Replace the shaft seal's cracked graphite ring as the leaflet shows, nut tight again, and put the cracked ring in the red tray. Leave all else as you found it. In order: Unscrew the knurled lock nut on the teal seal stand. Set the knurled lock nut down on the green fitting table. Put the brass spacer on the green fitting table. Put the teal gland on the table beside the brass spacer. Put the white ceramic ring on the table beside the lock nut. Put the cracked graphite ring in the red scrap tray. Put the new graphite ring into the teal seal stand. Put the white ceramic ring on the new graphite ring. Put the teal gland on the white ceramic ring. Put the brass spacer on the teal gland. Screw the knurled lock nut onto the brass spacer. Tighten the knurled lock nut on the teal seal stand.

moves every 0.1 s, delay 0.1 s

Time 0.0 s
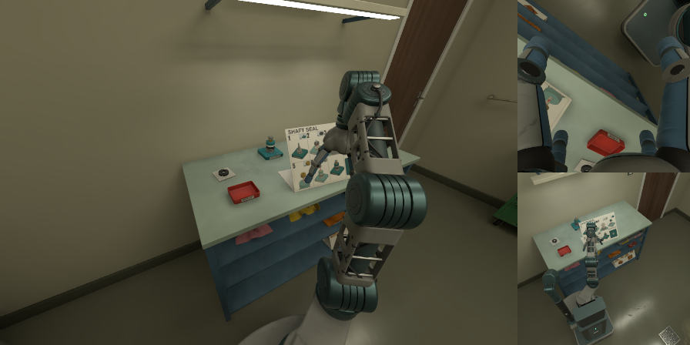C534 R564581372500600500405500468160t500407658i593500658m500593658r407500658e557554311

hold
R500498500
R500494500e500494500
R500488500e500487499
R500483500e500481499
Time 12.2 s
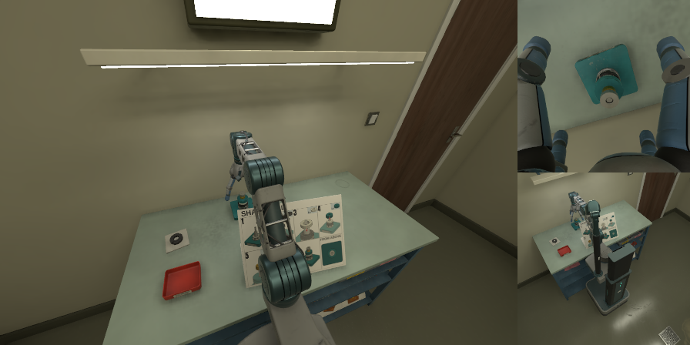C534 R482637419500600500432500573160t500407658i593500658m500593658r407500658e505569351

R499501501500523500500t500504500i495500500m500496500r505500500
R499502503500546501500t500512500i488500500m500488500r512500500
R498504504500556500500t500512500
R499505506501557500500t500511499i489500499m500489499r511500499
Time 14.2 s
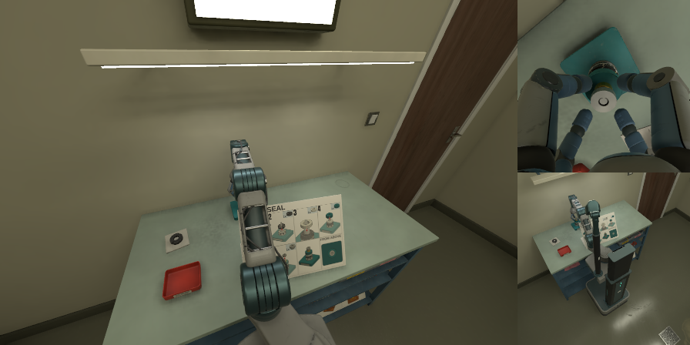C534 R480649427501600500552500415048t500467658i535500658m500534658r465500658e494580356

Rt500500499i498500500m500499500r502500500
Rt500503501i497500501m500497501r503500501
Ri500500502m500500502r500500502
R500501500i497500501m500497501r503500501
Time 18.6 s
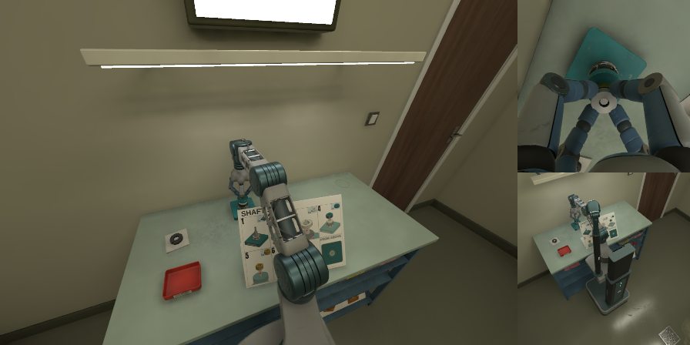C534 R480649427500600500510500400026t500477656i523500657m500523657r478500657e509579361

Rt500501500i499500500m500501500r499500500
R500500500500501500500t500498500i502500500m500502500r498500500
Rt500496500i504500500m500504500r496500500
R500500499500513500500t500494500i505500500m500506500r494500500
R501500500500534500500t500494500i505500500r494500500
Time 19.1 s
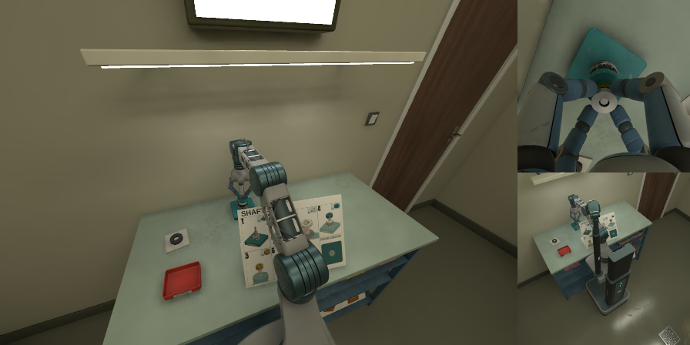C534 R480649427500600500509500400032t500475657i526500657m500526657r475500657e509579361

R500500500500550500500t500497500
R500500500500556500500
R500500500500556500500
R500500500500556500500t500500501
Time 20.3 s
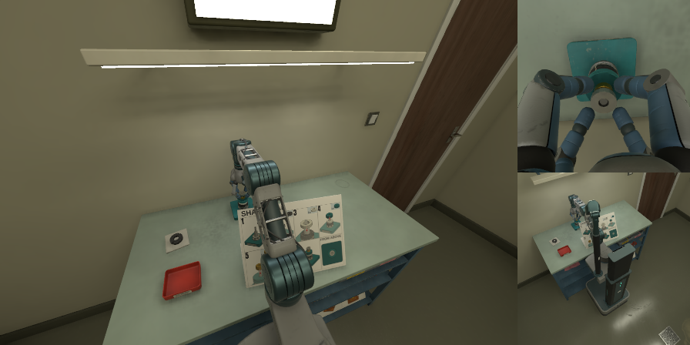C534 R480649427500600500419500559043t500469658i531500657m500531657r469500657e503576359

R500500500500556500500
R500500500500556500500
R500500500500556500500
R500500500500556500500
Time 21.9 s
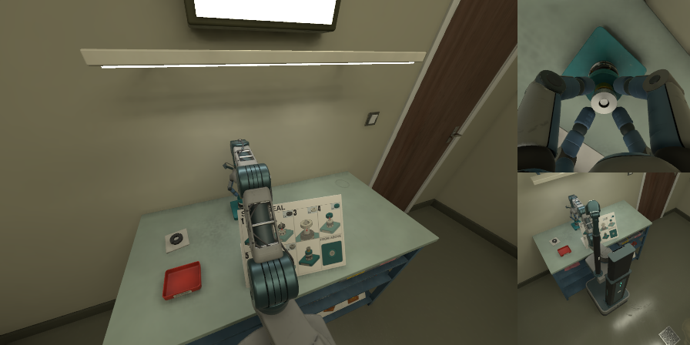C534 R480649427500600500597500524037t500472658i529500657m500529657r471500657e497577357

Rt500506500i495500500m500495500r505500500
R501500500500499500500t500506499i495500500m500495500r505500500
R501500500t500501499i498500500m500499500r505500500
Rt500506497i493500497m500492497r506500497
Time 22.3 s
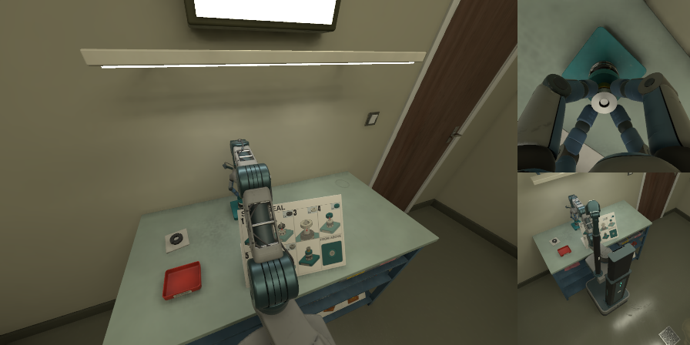C534 R480649427500600501597500526030t500477659i525500658m500526658r475500658e497577357

R501500500499495500500t500514494i482500491m500481491r517500492
R500500500500476500500t500521489i472500484m500471484r527500484
R500500500500456500500t500521489i471500483m500470483r528500484
R501499500500446500500
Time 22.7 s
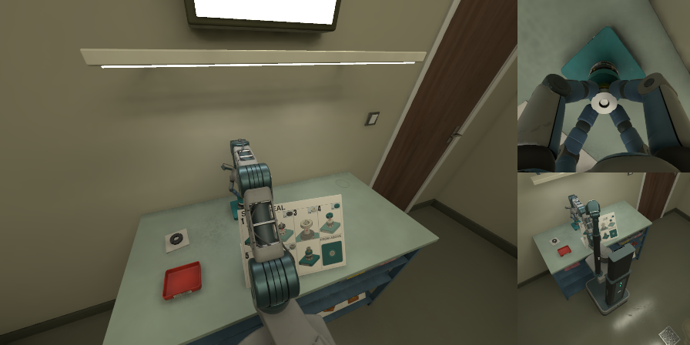C534 R480649427500600500588499547027t500478657i523500657m500524657r477500657e498577357

R501499500500444500500
R501499500500444500500
R500499500500444500500
R500499501499444500500
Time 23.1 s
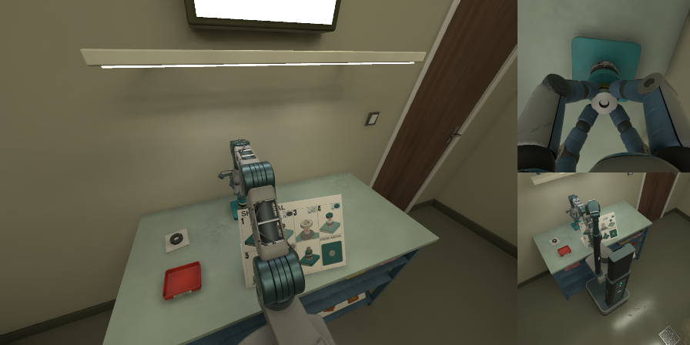C534 R480649427500600501525499597027t500478657i523500657m500524657r477500657e500576358

R500499501499444500500
R500499501500444500500
R500499500500444501500
R500499500500444500500
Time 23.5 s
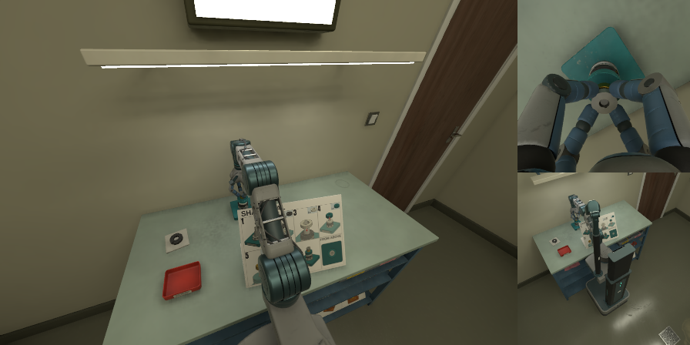C534 R480649427500600500446500584027t500478657i523500657m500524657r477500657e502576359

R499499500500444500500
R499499500500444500500
R499499500500443500500
R499499500500443500500
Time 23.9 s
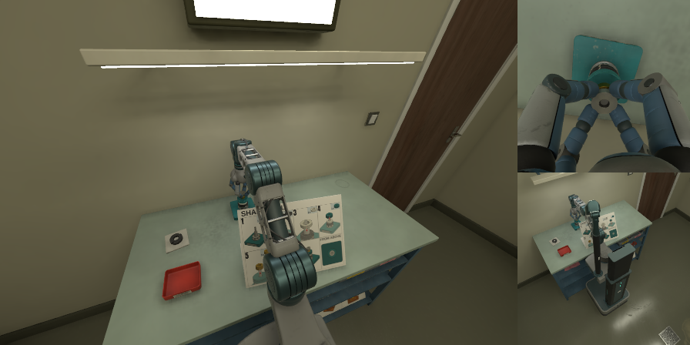C534 R480649427500600500402500518027t500478657i523500657m500524657r477500657e505576360

R499499500500444500500
R499499500500444500500
R499499499500444500500
R499499499500444500500
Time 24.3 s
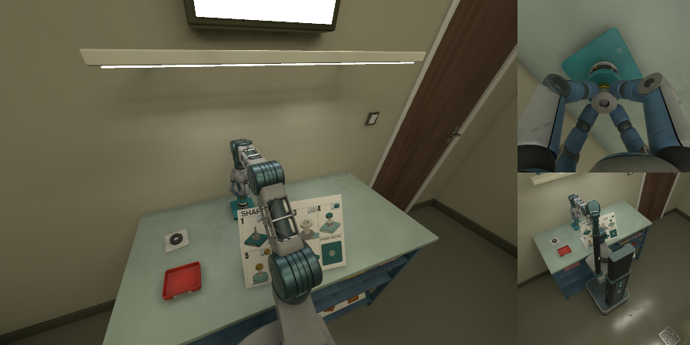C534 R480649427500600500420500440027t500478657i523500657m500524657r477500657e507577360

R500499499500444500500
R500499499500444500500
R500499499500448500500
R500499499500467500500
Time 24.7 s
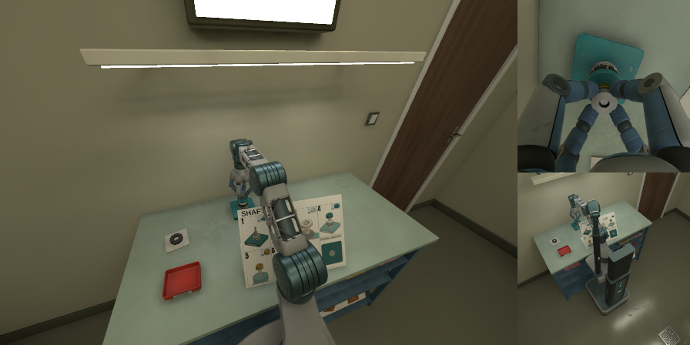C534 R480649427500600500490500401027t500478657i523500657m500524657r477500657e509579361

R500499499500487500500
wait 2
Rt500515493i478500489m500477488r521500489
Rt500505498i492500497m500492497r507500497
R500499499500502500500t500499500i501500500m500501500r499500500
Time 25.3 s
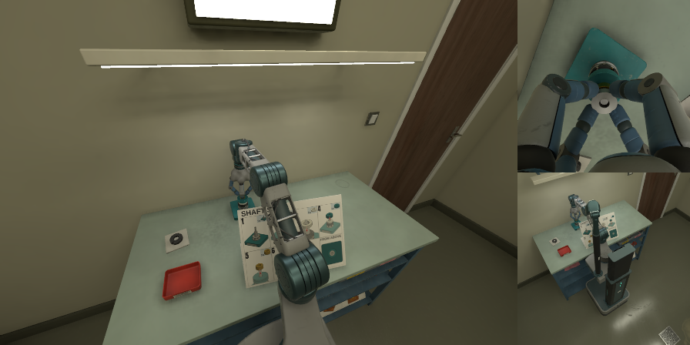C534 R480649427500600500510500401027t500478657i523500657m500524657r477500657e509579361

R500500499500506500500t500497500i503500500m500503500r497500500
R500500499500524500500t500496500i505500500m500505500r495500500
R500500499500544500500t500493500i507500500m500507500r493500500
R500500500500554500500i505500500m500504500r495500500
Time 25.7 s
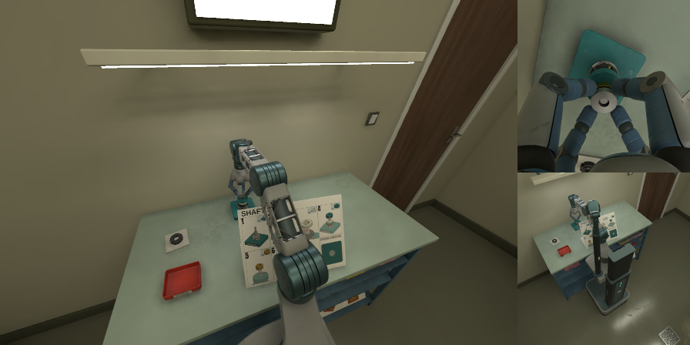C534 R480649427500600500486500401035t500473658i528500657m500528658r473500657e509579361

R501500500500556500500i502500500
R500500500500556500500t500499500
R500500500500556500500
R500500500500556500500
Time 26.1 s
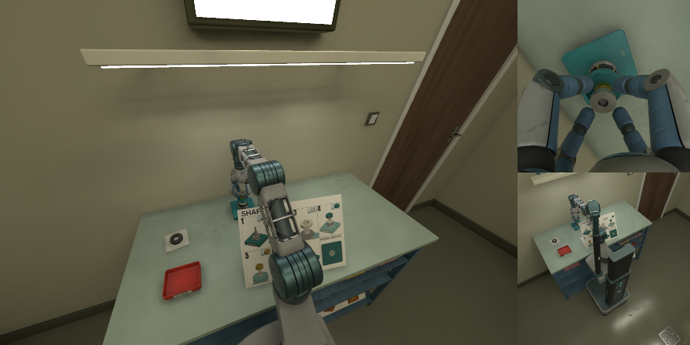C534 R480649427500600500418500442043t500469658i531500657m500531658r469500657e507577360

R500500500500557500500
R500499500500557500500
R500499500500556500500
R500500500500556500500
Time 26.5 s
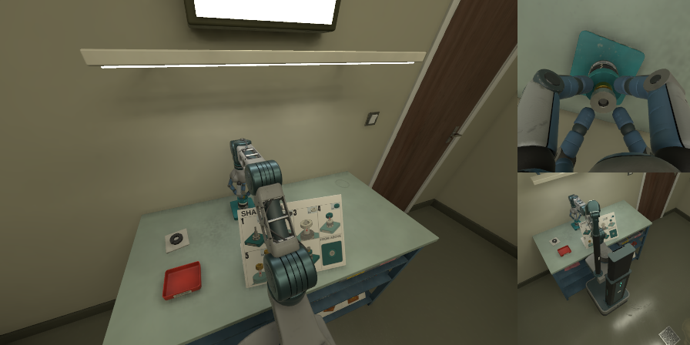C534 R480649427500600500402500522043t500469658i531500657m500531658r469500657e505576359

R500500500500556500500
R500500500500556500500
R500500500500556500500
R500500500500556500500
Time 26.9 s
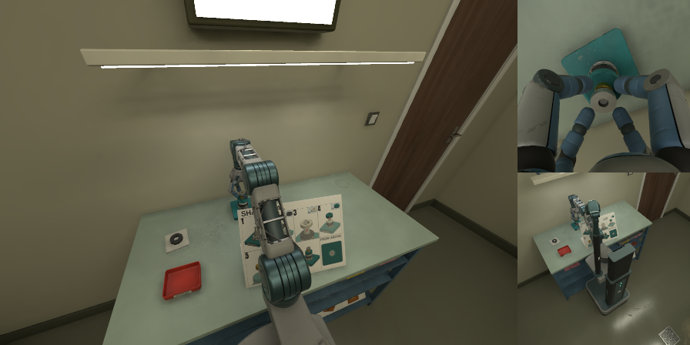C534 R480649427500600501450500587043t500469658i531500657m500531658r469500657e503576359

R500500500500556501500
R500500500500556501500
R501500500500556500500
R500500500500556500500
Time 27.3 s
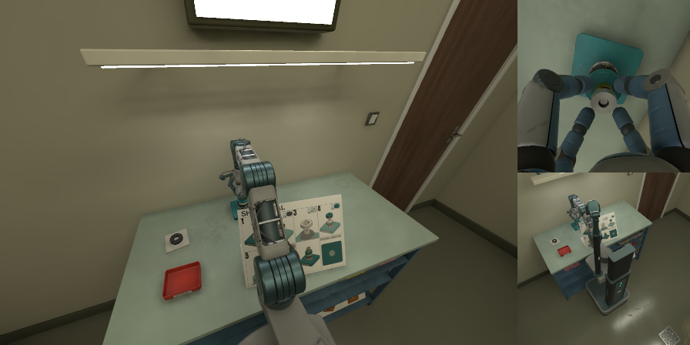C534 R480649427500600500530500595043t500469658i531500657m500531658r469500657e501576358

R500500500500556500500
R500499500500556500500
R500500500500552500500
R500500500500533500500
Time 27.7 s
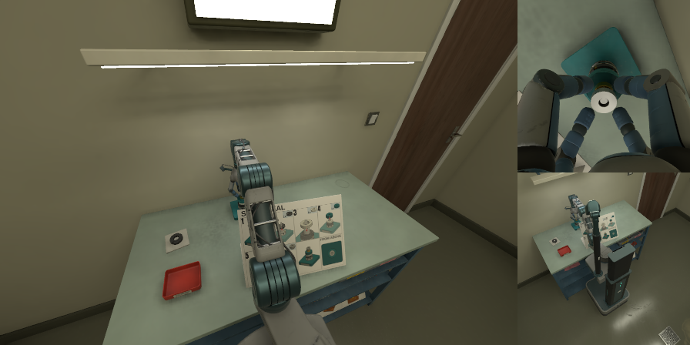C534 R480649427500600500590500543043t500469658i531500657m500531658r469500657e498577358

hold
hold
hold
R500500500500500500500
hold
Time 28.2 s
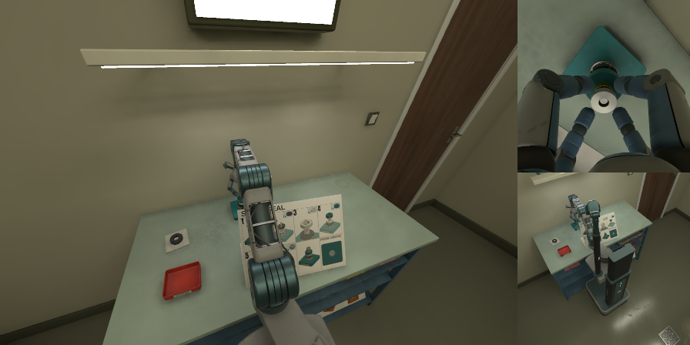C534 R480649427500600500597500524043t500469658i531500657m500531658r469500657e498578357

hold
Rt500506500i495500500m500495500r504500500
R500500500500499500500
Rt500506500i495500500m500495500r504500500
Rt500506499i495500500m500494500r504500500
R500500500500499500500t500504499i495500500m500495500r504500500
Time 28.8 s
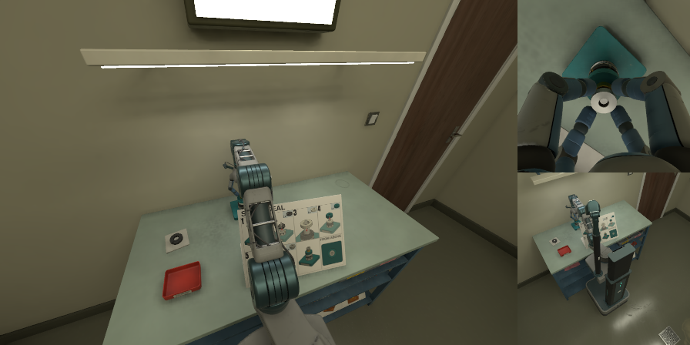C534 R480649427500600500597500525033t500474658i527500657m500526658r473500657e498578357

Rt500501500i499500500m500499500r504500501
Rt500504498i495500497m500493497r504500498
R500500500500496500500t500512495i483500492m500482492r515500493
R500500500500477500500t500519490i473500486m500472485r524500486
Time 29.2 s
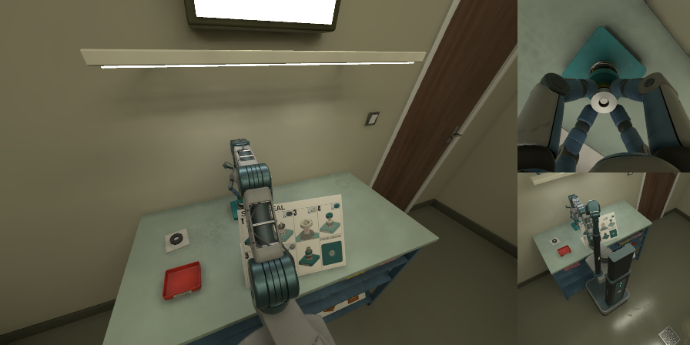C534 R480649427500600500597500526031t500475658i525500658m500525658r475500658e498578358

R500500500500456500500t500515493i479500490m500477489r520500490
R500499500500446500500t500515493i478500489m500476488r520500490
R500499500500444500500t500517492i476500487m500474486r523500488e503499500
R500499500500443500500t500519491i473500485m500471484r526500486
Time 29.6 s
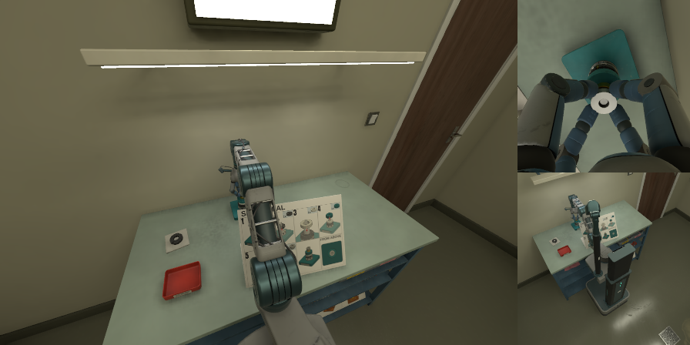C534 R480649427500600500570500571028t500477657i523500657m500524658r476500657e499577358

R500499500500443500500t500520490i472500484m500470482r527500485
R500499500499444500500
R500499500499444500500
R500499500500444500500
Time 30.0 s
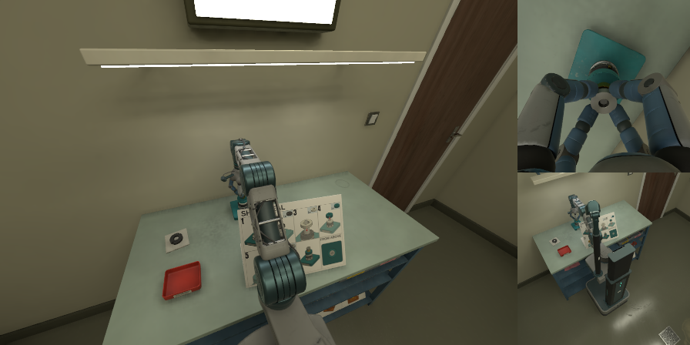C534 R480649427500600500495500600027t500477657i523500657m500523657r477500657e501576358

R500499500500444500500
R500499500500444500500
R500499500500444500500
R500499500500444500500
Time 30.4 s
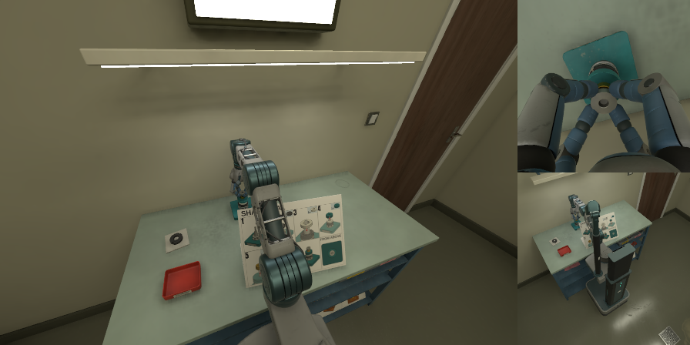C534 R480649427500600500423500564027t500477657i523500657m500523657r477500657e503576359

R500499500500444500500
R500499500500444500500
R500499500500444500500
R500499500500444500500
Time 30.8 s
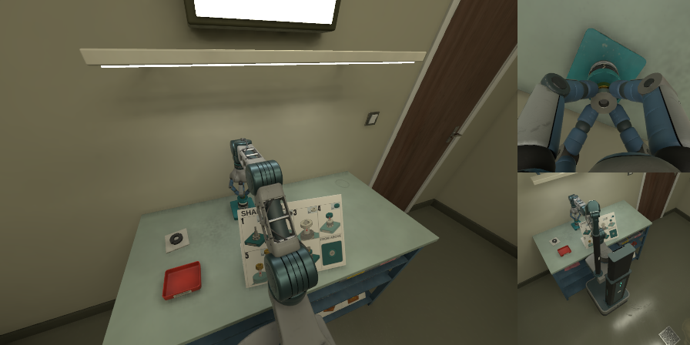C534 R480649427500600500401500487027t500477657i523500657m500523657r477500657e506577360

R500499500500444500500
R500499500500444500500
R500499500500444500500
R500499499500444500500
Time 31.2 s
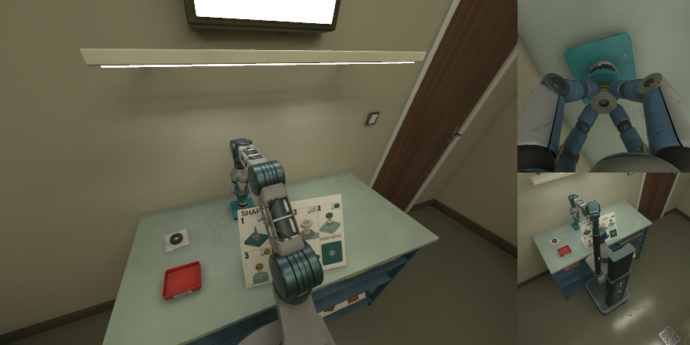C534 R480649427500600500442500418027t500477657i523500657m500523657r477500657e508578361

R500499499500447500500
R500499499500466500500
hold
hold
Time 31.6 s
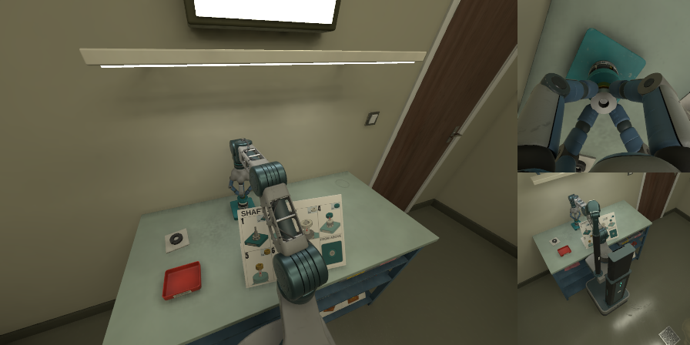C534 R480649427500600500508500400027t500477657i523500657m500523657r477500657e509579361

hold
Rt500510495i485500493m500484492r514500493
Rt500501500i501500500m500499500r501500500
Rt500498500i502500500m500502500r498500500
R500500500500505500500t500496500i504500500m500504500r496500500
R500500500500524500500t500494500i506500500m500507500r494500500
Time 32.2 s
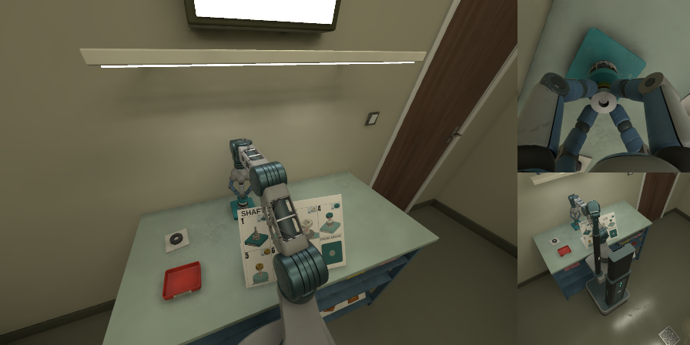C534 R480648427500600500509500400031t500475658i525500657m500525658r475500657e509579361

R500500500500544500500t500494500m500506500r493500500
R500500500500554500500t500497500m500504500r497500500
R500500500500556500500m500501500
R500499500500556500500
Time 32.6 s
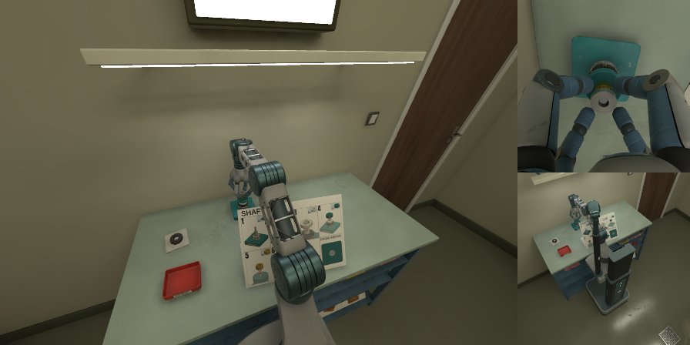C534 R480649427500600500457500410043t500469658i531500657m500531658r469500657e508578361

R500500500500556500500
R500500500500556500500
R500500500500556500500
R500500500500556500500
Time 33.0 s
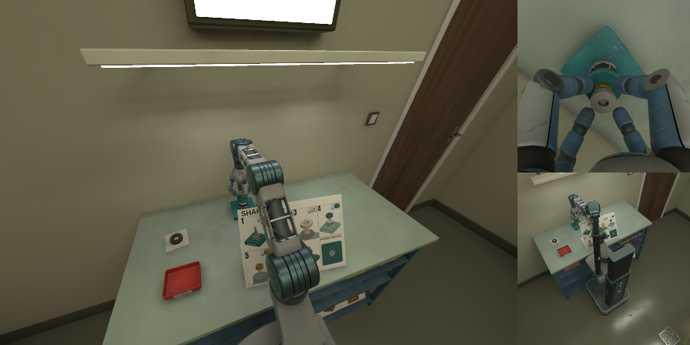C534 R480649427500600500404500470043t500469657i531500657m500531658r469500657e506577360

R500500500500556500500
R500500500500556500500
R500500500500556500500
R500500500499556500500
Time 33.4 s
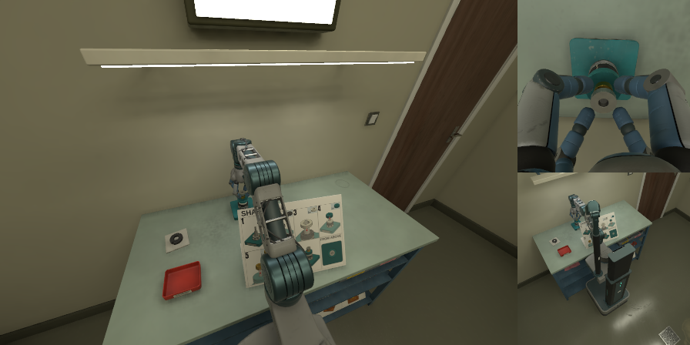C534 R480649427500600500414499550043t500469657i531500657m500531658r469500657e504576359

R500500500499556500500
R500500500500556500500
R500499499500556500500
R500499499500556500500
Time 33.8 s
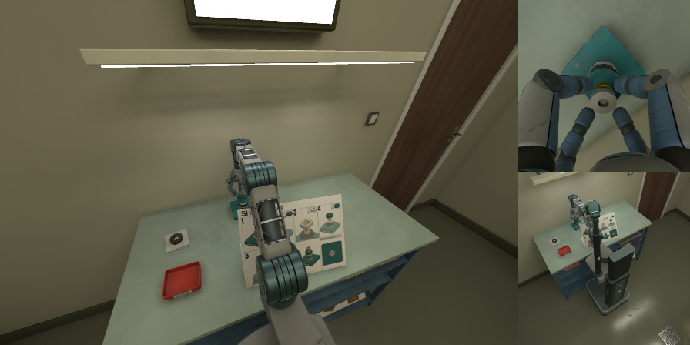C534 R480649427500600500478500598043t500469657i531500657m500531658r469500657e501576358

R501500500500556500500
R500500500500556500500
R500500500500556500500
R500500500500556500500
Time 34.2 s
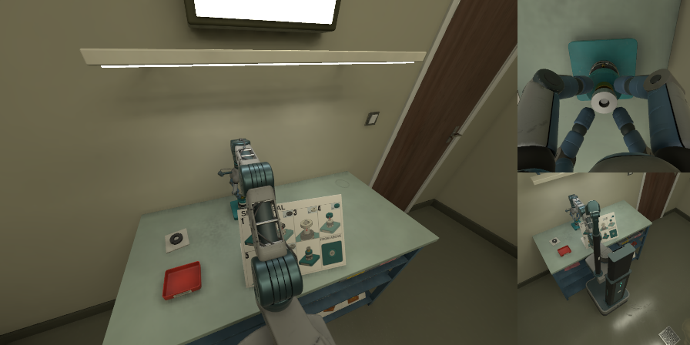C534 R480648427500600500557500582043t500469657i531500657m500531658r469500657e499577358

R500500500500552500500
R500500500500533500500
R500500500500513500500
hold
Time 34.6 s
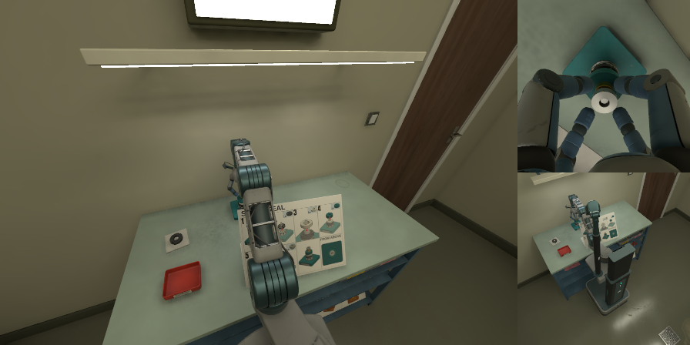C534 R480648427500600500596500526043t500469657i531500657m500531658r469500657e498578357

hold
Rt500505500i495500500m500494500r504500501
R500500500500499500500
Rt500505500i495500500m500494499r504500500
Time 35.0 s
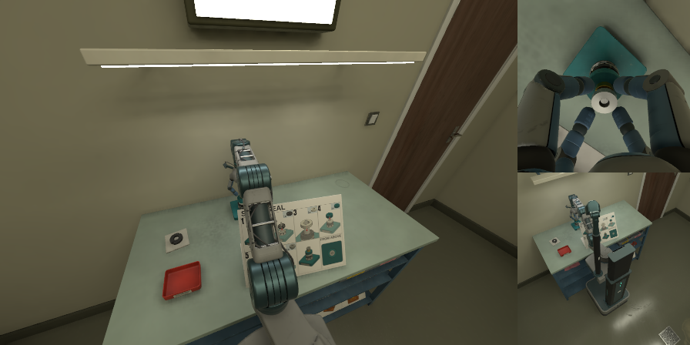C534 R480648427500600500597500524038t500472658i529500657m500529658r471500657e498578357

R500500500500499500500t500505500i495500500m500494500r506500500
Rt500505500i495500500m500494500r506500500
R500500500500499500500t500503500i498500500m500500499r505500500
Rt500504498i495500498m500493497r505500498
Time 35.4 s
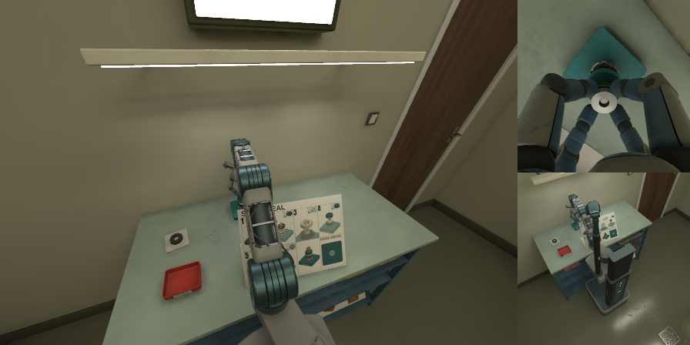C534 R480648427500600500597500526030t500476658i525500658m500525659r476500658e498578357

R500500500500495500500t500511494i483500492m500481491r516500492
R500500500500476500500t500518491i473500485m500471485r526500485
R500499500500456500500t500520490i470500483m500469482r529500483
R500499500500446500500t500519490
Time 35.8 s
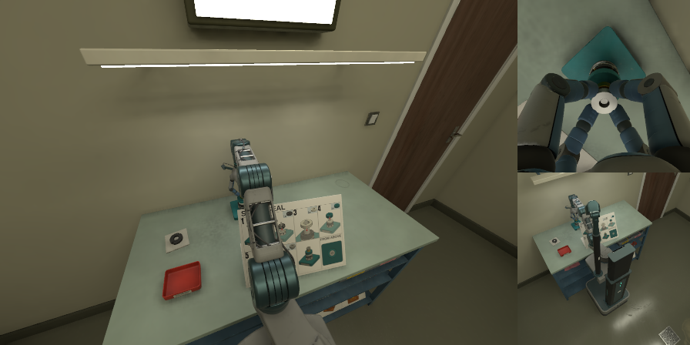C534 R480649427500600500588500548027t500478657i523500657m500523658r478500657e498577357

R500499500500444500500
R500498500500444500500
R500498500500444500500
R500498500500444500500
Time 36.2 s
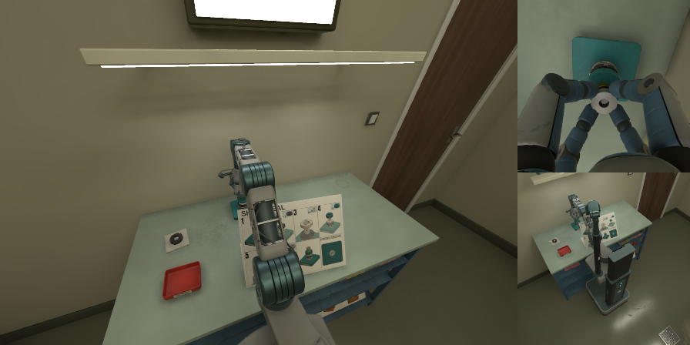C534 R480649427500600500525500597026t500478657i523500657m500523657r478500657e500577358

R500498500500444501500
R500498500500444501500
R500498500500444500500
R500498500500444500500
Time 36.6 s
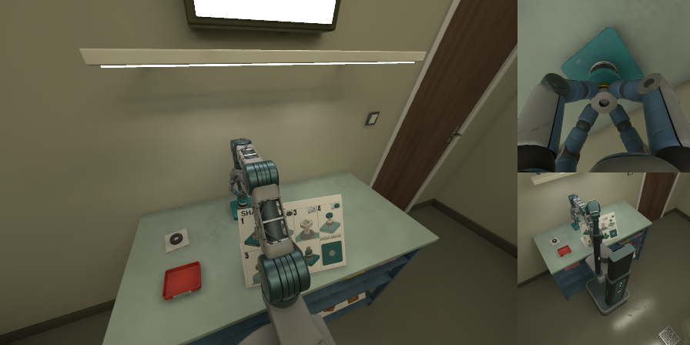C534 R480648427499600500446500584026t500478657i523500657m500523657r478500657e503576358

R500498500500444500500
R500497500500443500500
R499497500500444500500
R500497500500444500500
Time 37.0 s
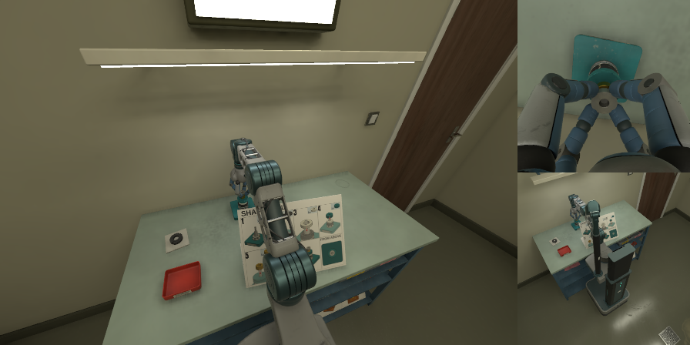C534 R480648427500600500401500517026t500478657i523500657m500523657r478500657e505576359

R500497500500444500500
R500497499500444500500
R500497499501444500500
R500497499500444500500
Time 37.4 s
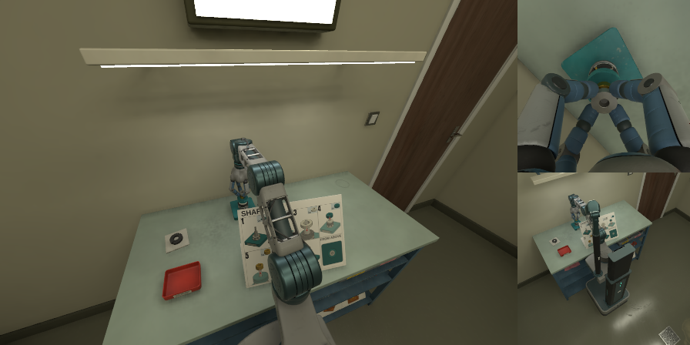C534 R480648427500600499420500440026t500478657i523500657m500523657r478500657e507578360

R500497499500444500500
R500496499500444500500
R500497499500447500500
R500500500500467500500
